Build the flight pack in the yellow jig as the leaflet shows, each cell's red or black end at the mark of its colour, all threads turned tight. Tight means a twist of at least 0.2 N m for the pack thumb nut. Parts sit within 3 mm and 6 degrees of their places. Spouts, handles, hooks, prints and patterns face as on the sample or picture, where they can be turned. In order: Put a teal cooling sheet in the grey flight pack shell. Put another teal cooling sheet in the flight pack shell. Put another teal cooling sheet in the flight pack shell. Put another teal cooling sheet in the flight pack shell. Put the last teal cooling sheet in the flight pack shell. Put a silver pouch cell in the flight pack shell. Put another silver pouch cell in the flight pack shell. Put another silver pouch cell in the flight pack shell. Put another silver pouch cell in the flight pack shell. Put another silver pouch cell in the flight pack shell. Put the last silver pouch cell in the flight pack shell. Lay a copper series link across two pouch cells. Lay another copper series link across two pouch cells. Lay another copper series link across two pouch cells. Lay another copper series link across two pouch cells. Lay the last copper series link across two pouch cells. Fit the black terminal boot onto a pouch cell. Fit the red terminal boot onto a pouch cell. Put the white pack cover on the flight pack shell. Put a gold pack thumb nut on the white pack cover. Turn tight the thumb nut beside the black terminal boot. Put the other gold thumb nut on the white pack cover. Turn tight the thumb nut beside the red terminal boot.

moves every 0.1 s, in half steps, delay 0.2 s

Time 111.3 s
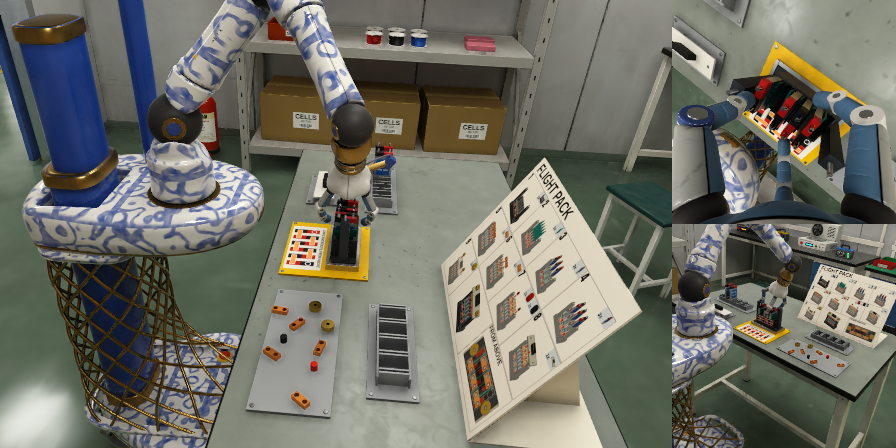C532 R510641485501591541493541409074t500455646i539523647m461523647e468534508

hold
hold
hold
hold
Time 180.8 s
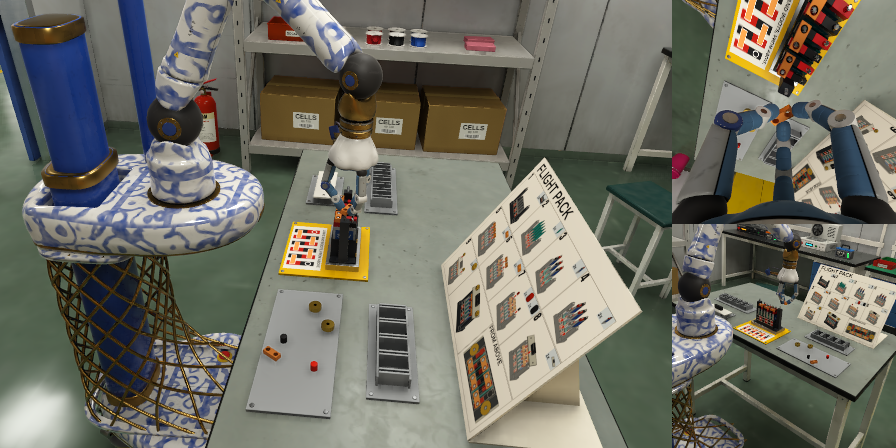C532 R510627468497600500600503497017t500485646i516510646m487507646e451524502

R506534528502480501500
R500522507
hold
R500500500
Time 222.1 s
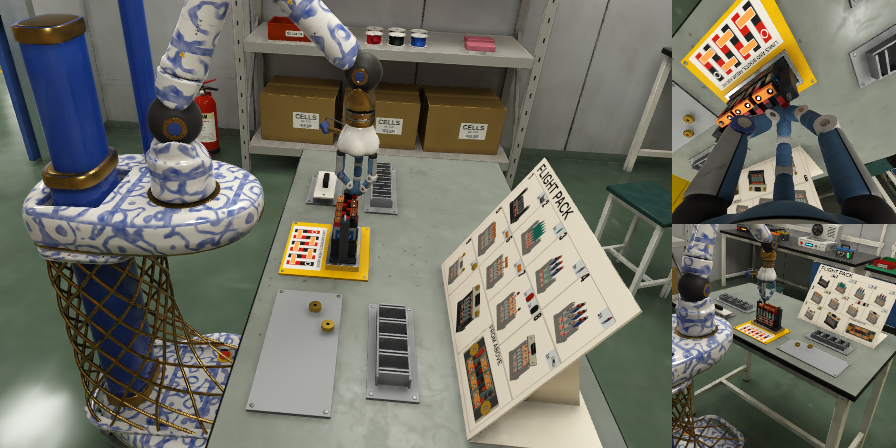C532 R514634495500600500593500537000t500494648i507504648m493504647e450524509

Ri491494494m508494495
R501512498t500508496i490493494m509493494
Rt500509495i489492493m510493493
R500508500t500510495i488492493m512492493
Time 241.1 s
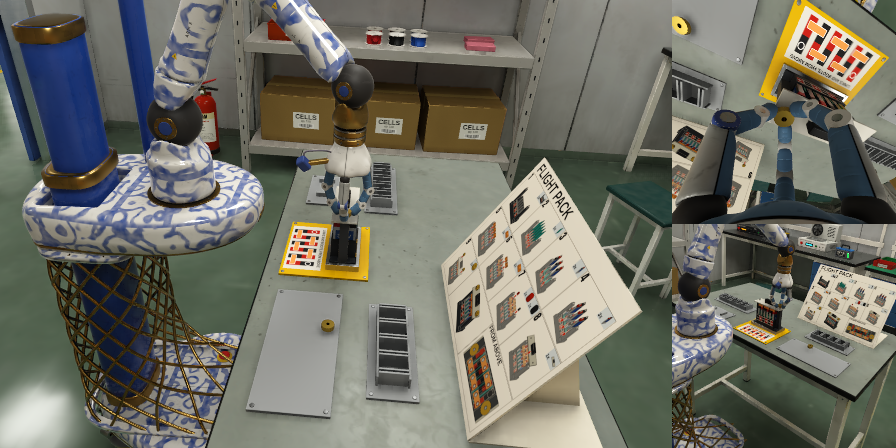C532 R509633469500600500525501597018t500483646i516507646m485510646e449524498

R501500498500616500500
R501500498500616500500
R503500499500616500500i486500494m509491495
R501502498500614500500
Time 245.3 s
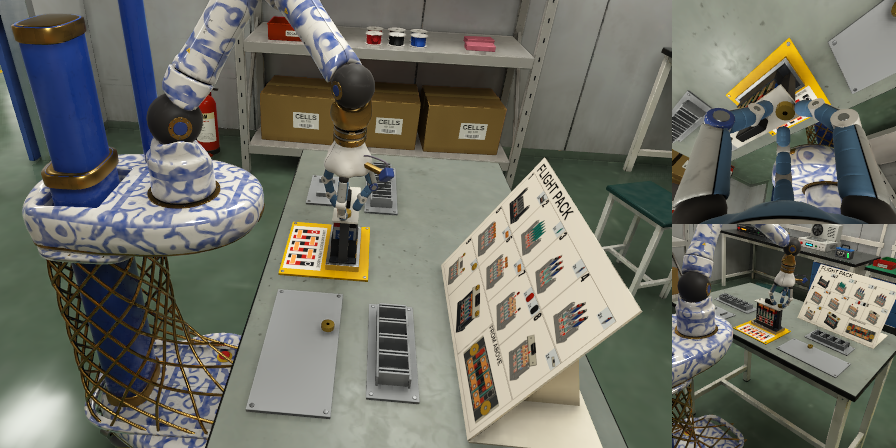C532 R509630469500599511409504459031t500477646i520512646m479512647e461530516

R500500500500386488500
R500500500500386488500
R500500500499388487500
R500498500499388487500
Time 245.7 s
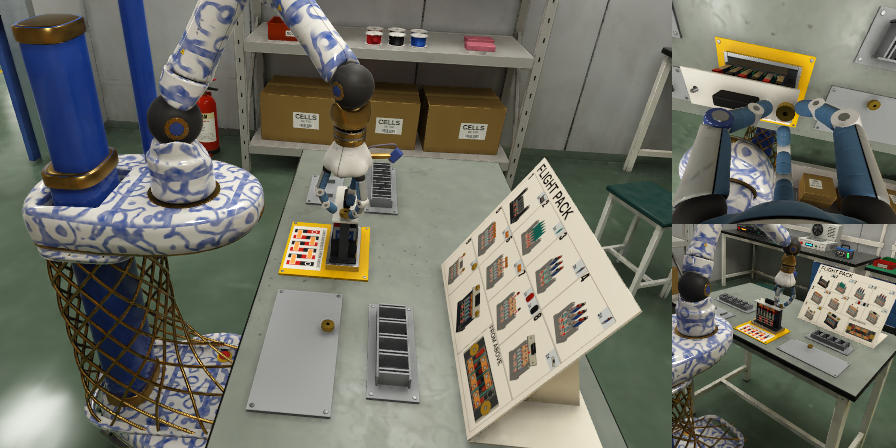C532 R508630469500599511469510406031t500476646i520512647m479512647e456527509

R500500500500386488500e493496486
R500500500500386488500
R500500500499386487500
R500498500499388487500
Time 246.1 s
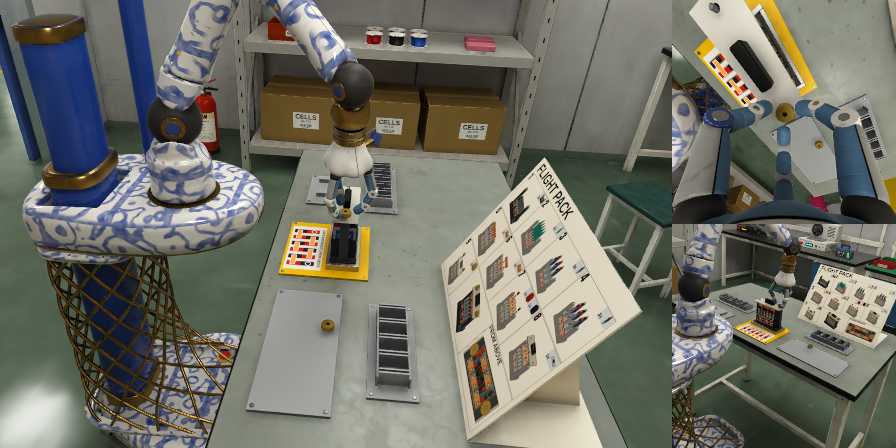C532 R508630469500599511549509413031t500476646i520512647m479512647e454525505

R500500500500386488500
R500500500500386488500
R500500500499386487500
R500498500499388487500
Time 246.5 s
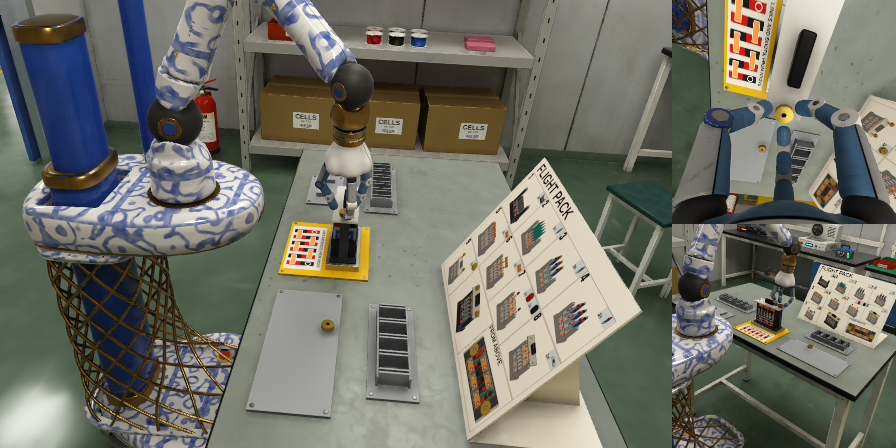C532 R508630469500599511597502477031t500476646i520512647m479512647e452525501

R500500500498386489500
R500500500499388490500
R500500500500386488500
R500498500500386488500
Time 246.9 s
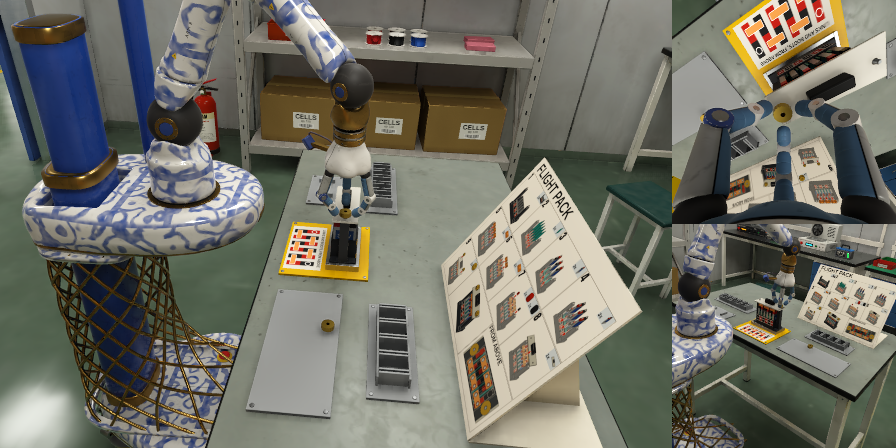C532 R508630469500600510583494556031t500476646i520512647m479512647e450524498

R498500499499386487500e496498495
R500500500499388487500
R500500500499390487500
R500498500499402490500
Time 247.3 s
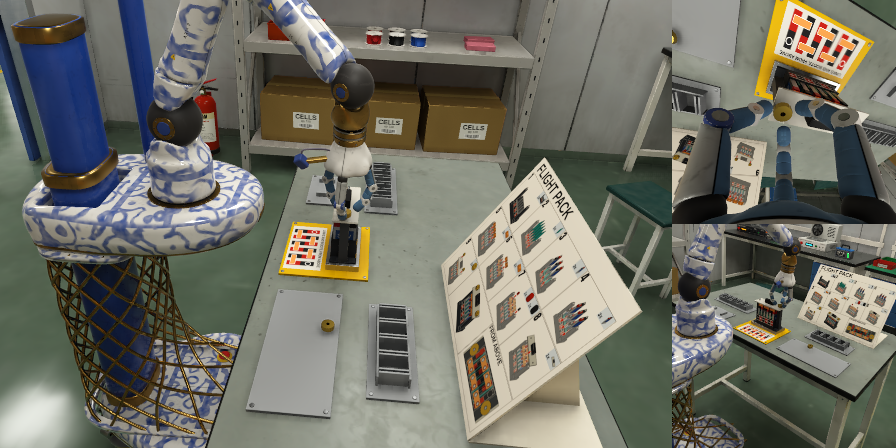C532 R508630469500599510525490596031t500476646i520512647m479512647e449524496

R500500500500422493500
R500508500501454496500
R500514500t500502500i498499500m502499500
R500512500t500505500i496498500m504498500
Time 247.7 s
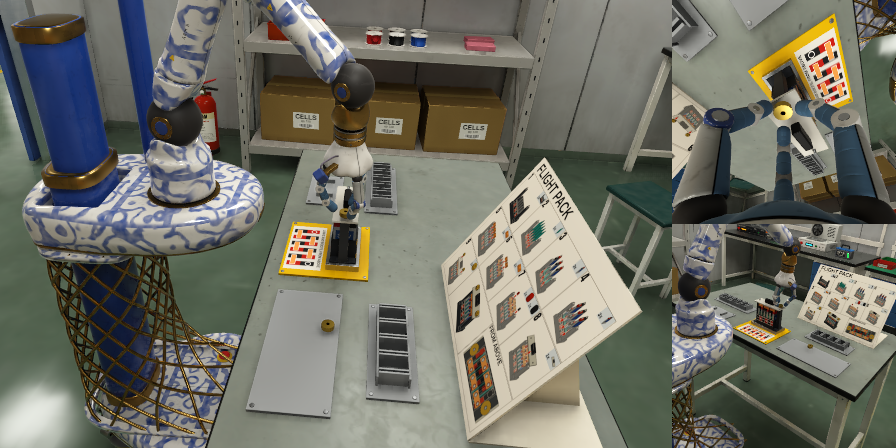C532 R509630469500599510452491587031t500476646i520512647m479512647e448524494

R500504500m504498500
Rt500505500i496498500m504498500
Rt500505500i496497500m504498500
Rt500499500i496497500m504498500
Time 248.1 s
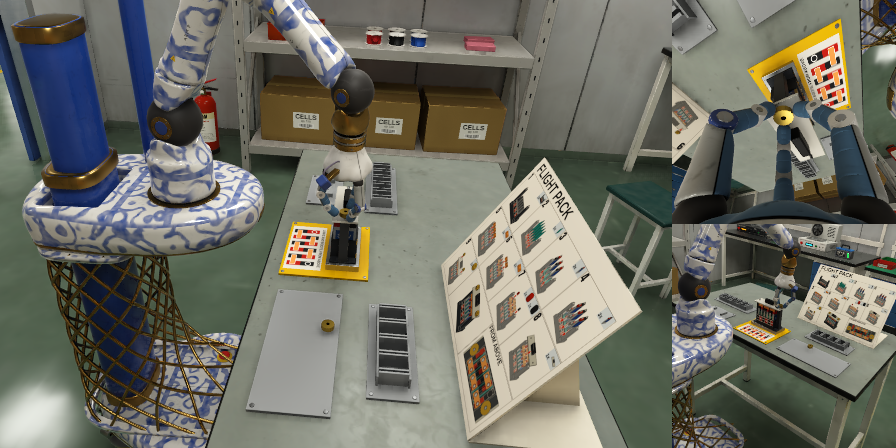C532 R508632469500599510450491586023t500480647i517510647m483510647e449524494

Rt500502499i498499499m502499499
Rt500505497i494497496m506497496
Rt500510496i491495494m510494494
Ri490494495
R500498500500504500500
R500498500501530503500
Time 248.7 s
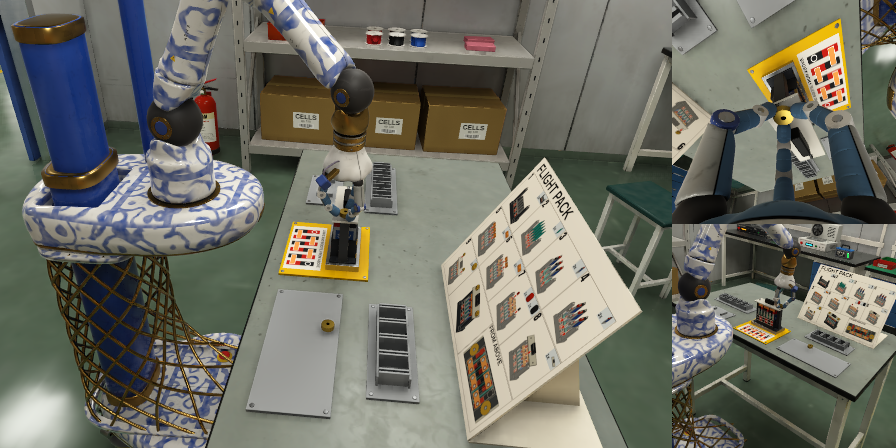C532 R508632469500599510450491586019t500482646i514508646m485508646e449524494

R500498500501560506500
R500500500501586510500
R500500500500604512500
R500498500500612512500
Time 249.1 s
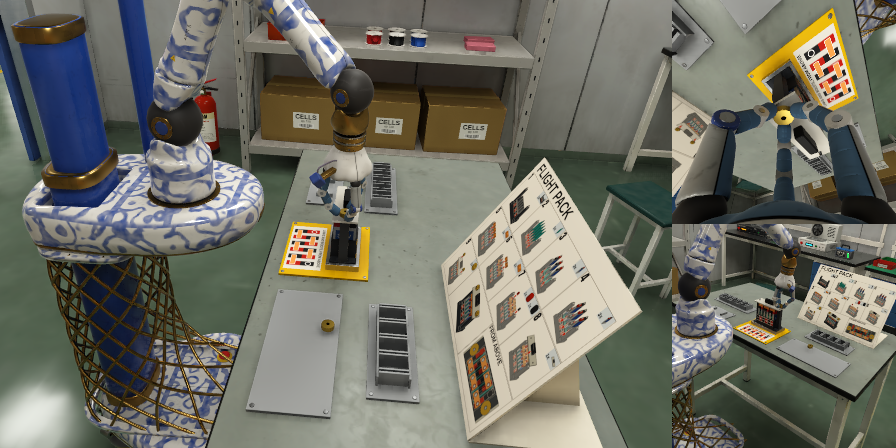C532 R509632469500599511469490595018t500482646i515508646m486509646e449524494

R499498502501614513500
R499500502501614513500
R500500500501614513500e510502518
R500498500501612513500i490495494m507493496
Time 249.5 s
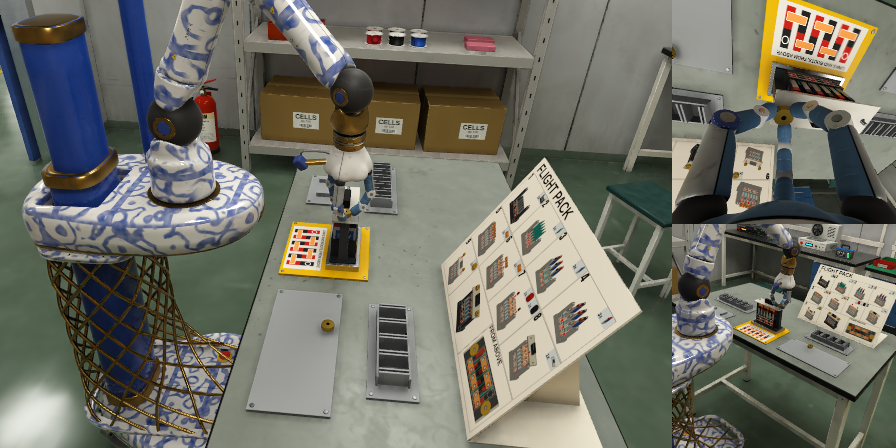C532 R509632469500599510545491589018t500482646i515508646m486509646e450524496

R500498500501612513500
R500498500500614512500
R499498502500614512500
R499498502501614513500
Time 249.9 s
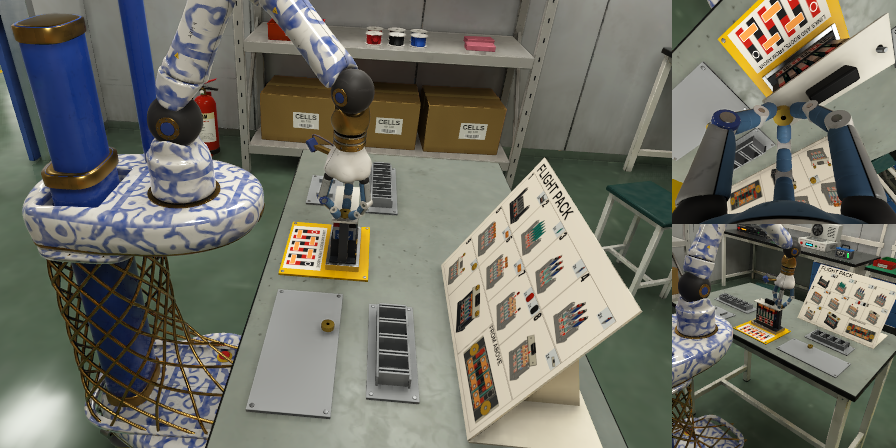C532 R509632469500599511593496537018t500482646i515508646m486508645e452525499

R500498500502614511500
R500498500501614513500
R499498502501614513500e512506522
R500498500501614513500
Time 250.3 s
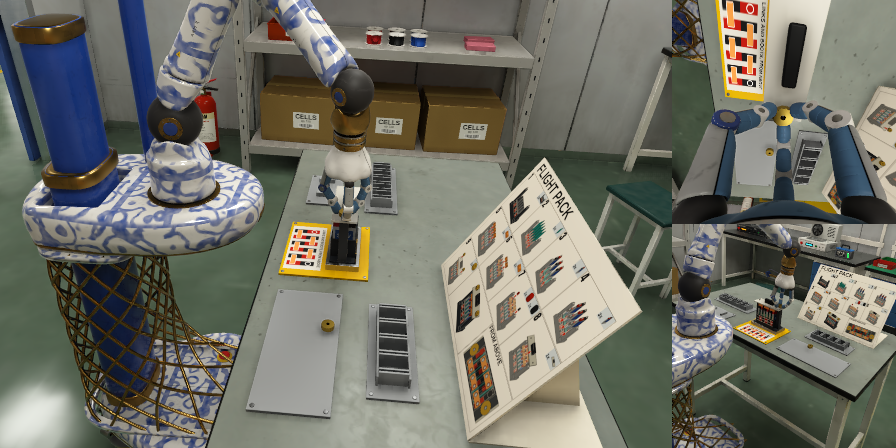C532 R509632469500599510585505447018t500482647i514508646m485508645e454525502

R499498502500614512500
R500498500500612512500
R500498500501612510500
R500498500502612511500e516512530
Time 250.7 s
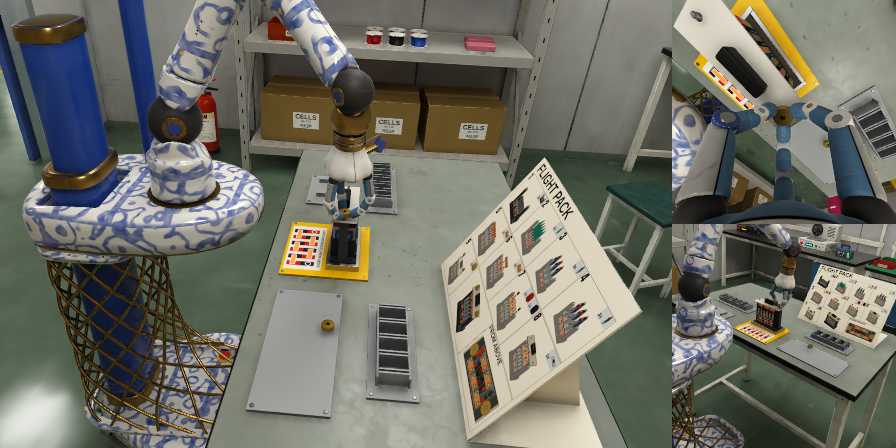C532 R508632469500599510518510402018t500482647i514508646m485508645e456527507

R500498500501614513500i491496496
R500498500501614513500
R500498500500614512500
R500498500500612512500
